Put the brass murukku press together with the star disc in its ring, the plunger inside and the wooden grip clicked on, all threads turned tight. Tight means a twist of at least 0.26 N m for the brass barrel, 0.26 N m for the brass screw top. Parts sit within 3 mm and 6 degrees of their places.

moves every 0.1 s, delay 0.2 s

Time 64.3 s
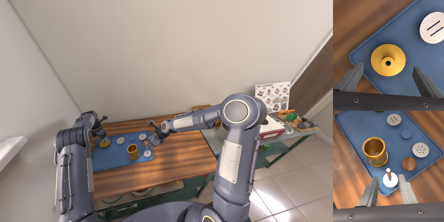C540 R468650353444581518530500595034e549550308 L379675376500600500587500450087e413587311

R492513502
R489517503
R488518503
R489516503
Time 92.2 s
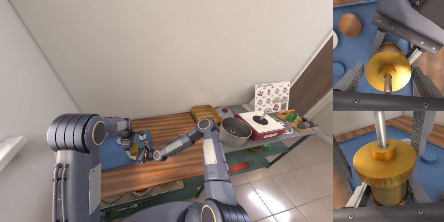C540 R438680353415541532535500594060e549608344 L440667352500600500530500404086e446556294

L500499499500445500500
L500499499500444500500
L500500499500443500500
L500500499500447500500
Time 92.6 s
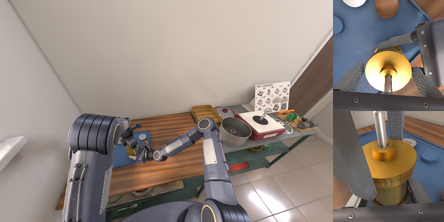C540 R438680353415541532535500594060e549608344 L440667352500600500585500448086e456557295

L500499500500464500500
L500499499500484500476
L500500499500495500500
L500500499500498500500
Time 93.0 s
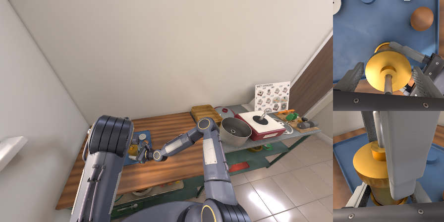C540 R438680353415541532535500594060e549608344 L440667352500600500600500500086e462559295

hold
hold
hold
hold
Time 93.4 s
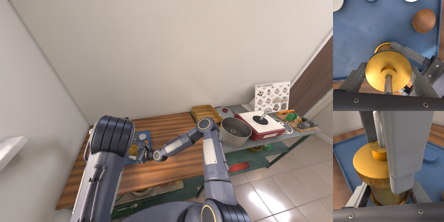C540 R438680353415541532535500594060e549608344 L440667352500600500600500501075e462560295

L500499499500523500500
L500499499500547500500
L500499499500557500500
L500499499500556500500
L500499499500556500500
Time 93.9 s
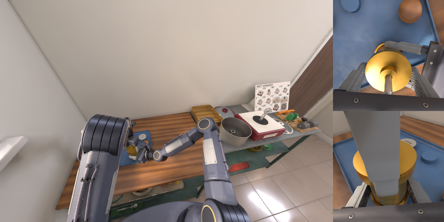C540 R438680353415541532535500594060e549608344 L440667352500600500586500450075e456558295

L500499499501557500500
L500499499501557500500
L500499499500557500500
L500499499500556499500
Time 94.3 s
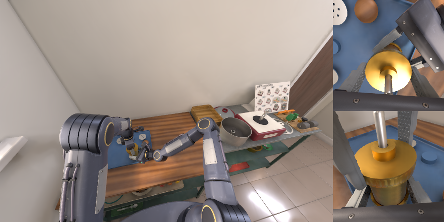C540 R438680353415541532535500594060e549608344 L440668352500600500510500400075e446556294

L500499499500556499500
L500499499500556500500
L500499499500557500500
L500499499500557500500
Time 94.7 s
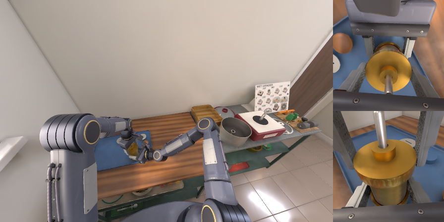C540 R438680353415541532535500594060e549608344 L440668352500600500441500419075e437556294

L500499499500557500500
L500499499500556500500
L500499498500556500500
L500499498500556500500
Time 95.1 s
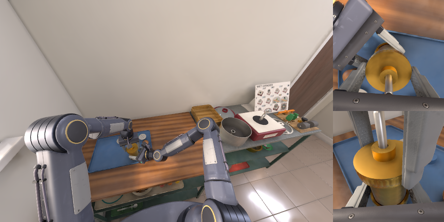C540 R438680353415541532535500594060e549608344 L440668352500600500400500491075e428557294

L500499498500556500500
L500499498499556500500
L500499499499556500500
L500499499500557500500
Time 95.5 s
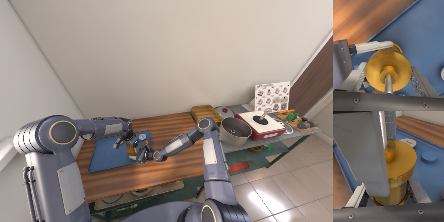C540 R438680353415541532535500594060e549608344 L440668352500600500426500567075e421559294

L500499499500557500500
L500499499500555500500
L500499499500556500500
L500499499500557500500
